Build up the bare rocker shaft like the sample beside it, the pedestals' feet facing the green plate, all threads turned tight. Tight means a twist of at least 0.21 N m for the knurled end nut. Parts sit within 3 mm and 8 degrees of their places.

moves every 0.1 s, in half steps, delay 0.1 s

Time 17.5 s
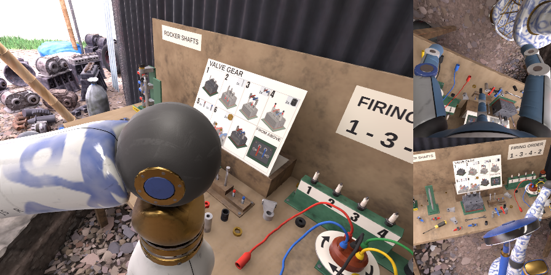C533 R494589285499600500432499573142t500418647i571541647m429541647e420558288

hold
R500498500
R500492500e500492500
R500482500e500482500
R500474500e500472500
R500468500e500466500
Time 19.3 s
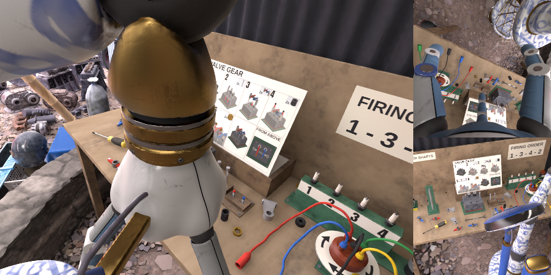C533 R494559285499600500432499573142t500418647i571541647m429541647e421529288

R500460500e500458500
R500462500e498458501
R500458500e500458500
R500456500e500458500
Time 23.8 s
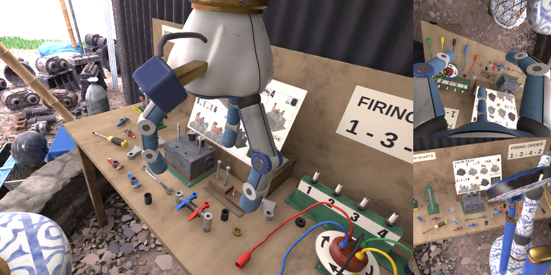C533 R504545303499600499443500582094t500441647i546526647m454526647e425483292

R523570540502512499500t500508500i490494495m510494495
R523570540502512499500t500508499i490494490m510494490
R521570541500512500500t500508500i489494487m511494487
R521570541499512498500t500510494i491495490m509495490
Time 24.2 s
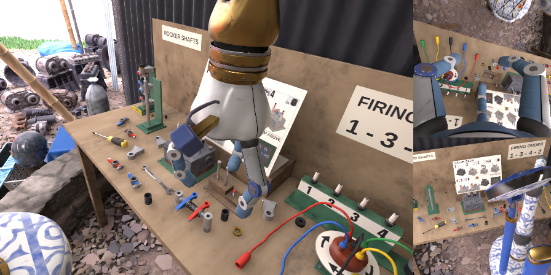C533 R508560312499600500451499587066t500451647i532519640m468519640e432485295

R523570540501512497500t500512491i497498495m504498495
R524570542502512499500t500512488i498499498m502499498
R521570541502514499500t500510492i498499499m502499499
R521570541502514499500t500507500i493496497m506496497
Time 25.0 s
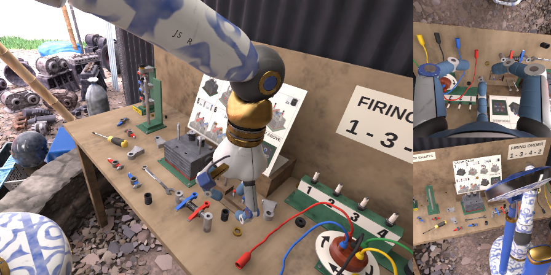C533 R517590329499600499468501595044t500466637i524514632m476514632e449495305

R520572540502510499500t500508496i490494495m510494495
R521572539502510499500t500499499i501500500m499500500
R523570540501510497500t500500499i504502502
R523570540499510498500
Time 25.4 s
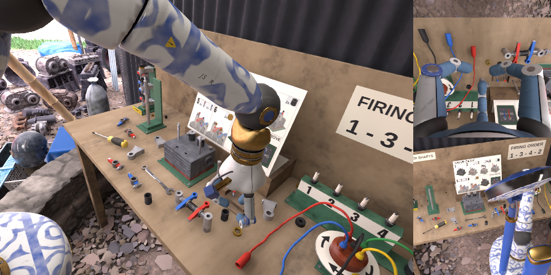C533 R522606338499600500476500597035t500471633i520512630m479512631e458503312

R520572540500510500500
R521572539502510499500
R520572537502508499500
R520572540501506497500
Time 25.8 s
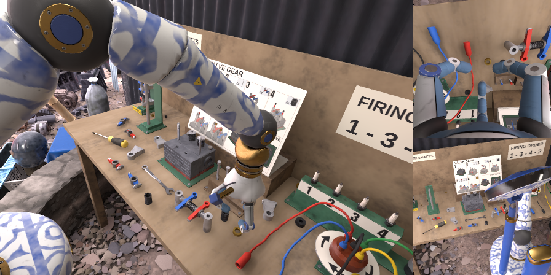C533 R527621347499600500483500599042t500471633i525514633m475514632e467515319

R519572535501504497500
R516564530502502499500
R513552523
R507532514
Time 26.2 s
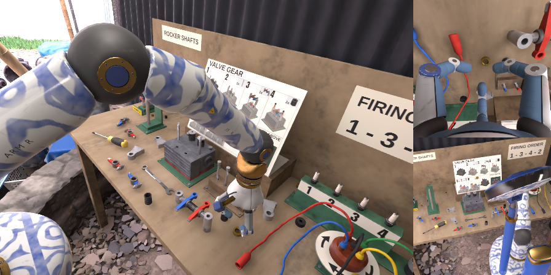C533 R530635354499600500486500599042t500471633i525515633m475514632e472526324

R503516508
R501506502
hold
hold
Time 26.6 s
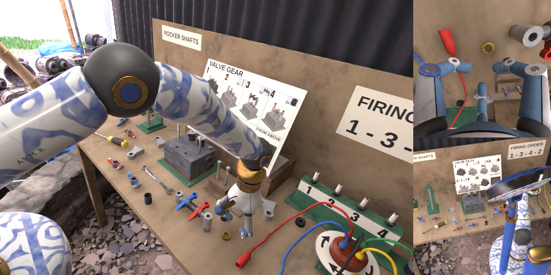C533 R531639355500600500486500599042t500471633i525515633m475514632e473528325

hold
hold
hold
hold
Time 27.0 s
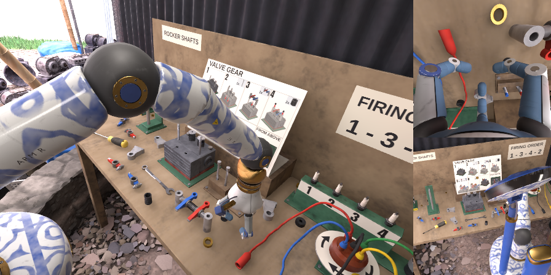C533 R531639355500600500486500599042t500471633i525515633m475514632e473528325

R488494496500522500500
R476490492500546500500
R467488491500566500500
R464488490500578500500
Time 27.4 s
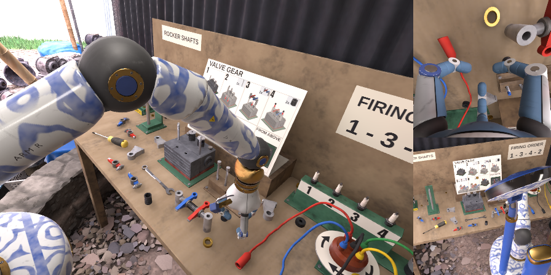C533 R528638354500600500508500600042t500471633i525515633m475514632e469524326

R464492490500584500500
R466496489500582500500
R469506490500572500500
R476514492501558502500
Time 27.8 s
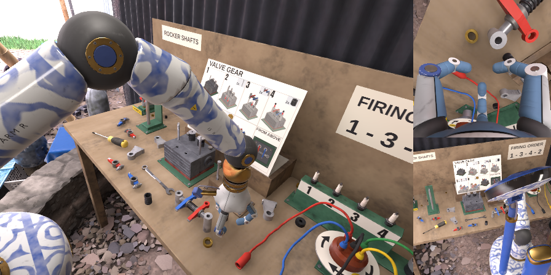C533 R520636352500600500562500578042t500471633i525515633m475514632e463519330

R485516496501534502500
R493514497500512500500
hold
R500502500
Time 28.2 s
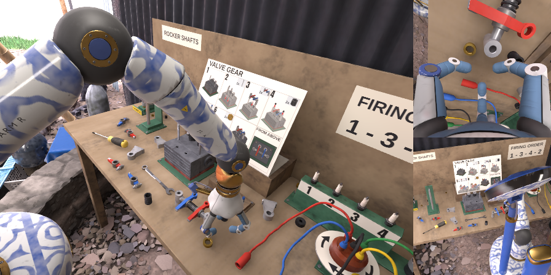C533 R518640351500600500577500563042t500471633i525515633m475514632e463520331

hold
hold
hold
R497482499500520500500
R494468499500540500500
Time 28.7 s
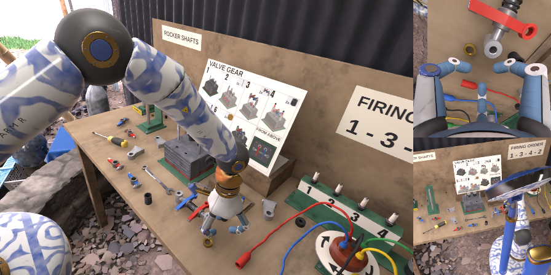C533 R518638351500600500580500559042t500471633i525515633m475514632e462519331

R486462493500558500500
R475470488500568500500
R468490485501572502500
R468514485501572502500
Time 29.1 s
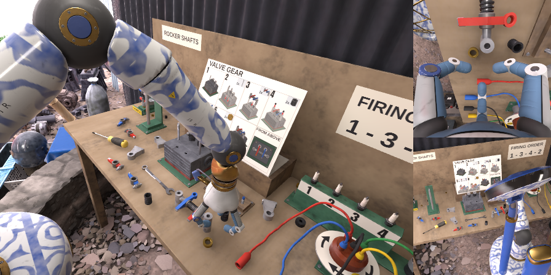C533 R513633349500600500599500517042t500471633i525515633m475514632e456514333

R475530488500560500500
R483534492500544500500
R492524496500524500500
R498514497500510500500
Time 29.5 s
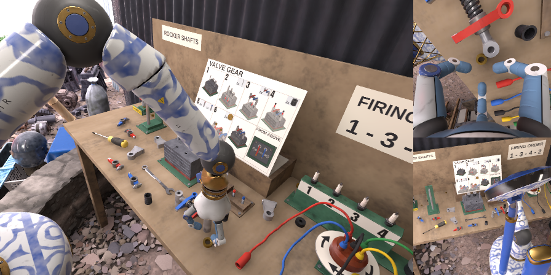C533 R509639347500600500599500483042t500471633i525515633m475514632e455516336

R499506498
hold
hold
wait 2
R500516500
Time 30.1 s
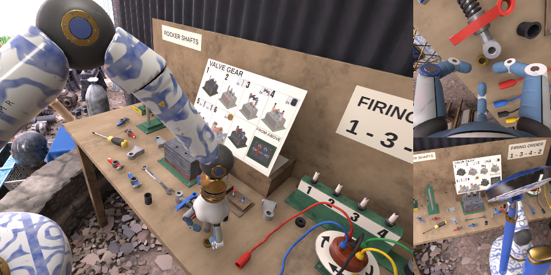C533 R509640347500600500598500482042t500471633i525515633m475514632e456516336

R500532500
R500544500
R500548500
R500544500
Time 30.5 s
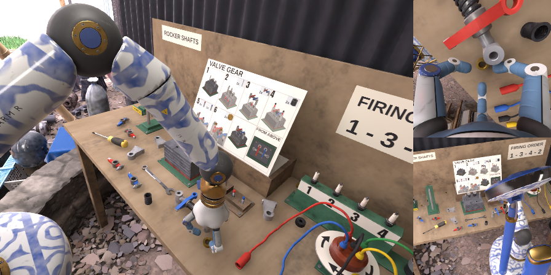C533 R509647347500600500598500482042t500471633i525515633m475514632e459522338

R503534501
R500522500
R499514498
hold
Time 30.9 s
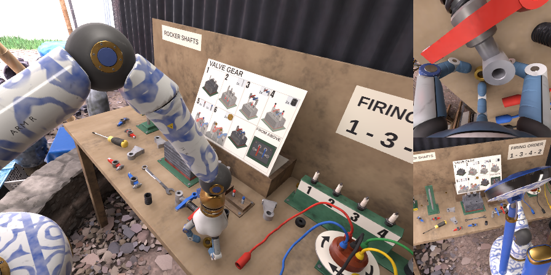C533 R509653347500600500598500482042t500471632i525515632m475514632e461525338

Ri501500500
R500506500t500499501
Ri501500501m499500501
Rt500503501i499499501m501499501
Rt500505501i497498501m503498501
Ri496498501
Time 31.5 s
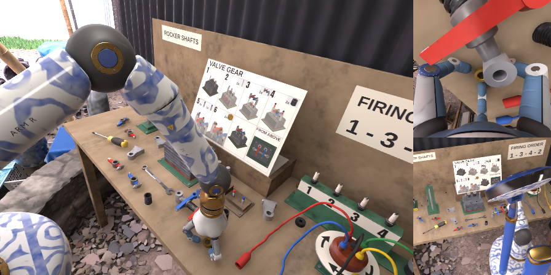C533 R509653347500600500598500482041t500472632i525514632m475514632e461525338

Rt500504501i496498501m504498501
Ri496498501m504498501
Rt500502500i496498500
Rt500502500i496497500m504498500
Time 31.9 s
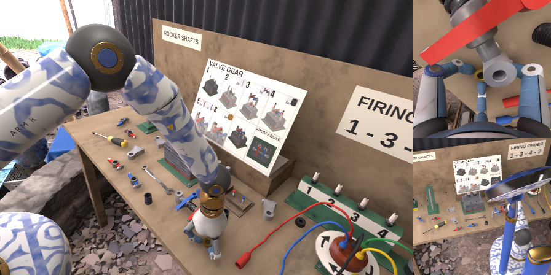C533 R509653347500600500598500482031t500477632i520512632m479512632e461525338

Rt500503500i496497500m504498500
Rt500503501i496498501
Rt500498501i500500501m500500501
Rt500503498i494497496m506497496
Rt500508495i488493491m512493491
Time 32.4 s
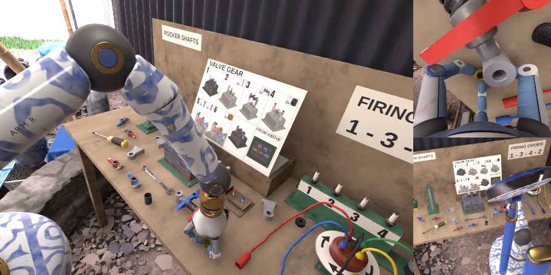C533 R509653347500600500598500482025t500479632i517510632m482510632e461525338

Rt500512493i484491488m517491488
Rm515492490
hold
Rt500510495
hold
R501500497
R501490497
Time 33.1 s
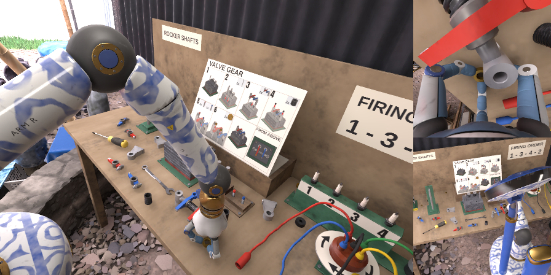C533 R509654347500600500598500482023t500480631i516509631m483509631e462525338

R500476500
R500452500
R500430500e467458498
R500412500
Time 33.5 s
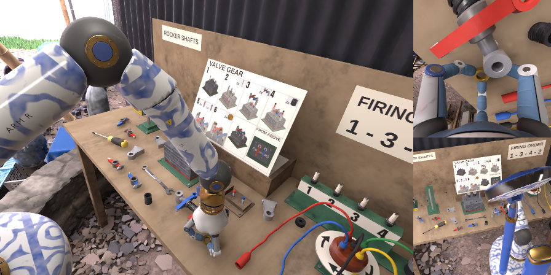C533 R509647347500600500598500482023t500480631i516509631m483509631e457519337

R496404505
R487398516498496501500
R475398534498492501500
R459410557498484501500
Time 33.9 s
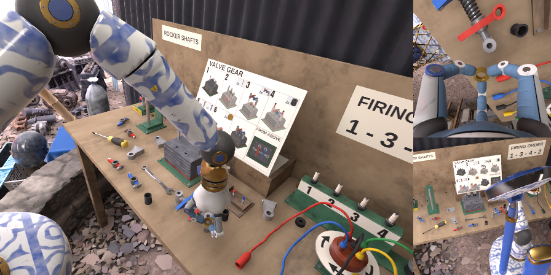C533 R507626349500600500599500484023t500480631i516509631m483509631e447507335

R445426576500474500500
R437438586500466500500
R435444590498462501500
R435450593499460503500
